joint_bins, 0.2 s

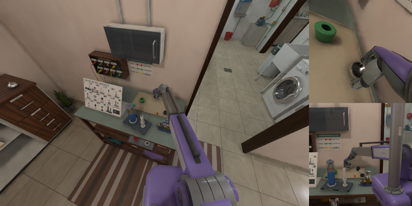R joints -11 78 263 20 -46 -35, 846 217 35, 0 0 -100, 81 59 0, 41, tips 15 6 122, 15 88 122, 6 36 87, -9 31 78, -18 32 70. Torso joints 661. Base. Head 4 49. Camera 35 177 863, 65 4 -76, 7 -100 0

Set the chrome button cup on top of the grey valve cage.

128 128 128 128 128 128 109 128 128 128 128 124 128 128 128 128 128 128 128 128 128 128 128 128 128 128 128 128
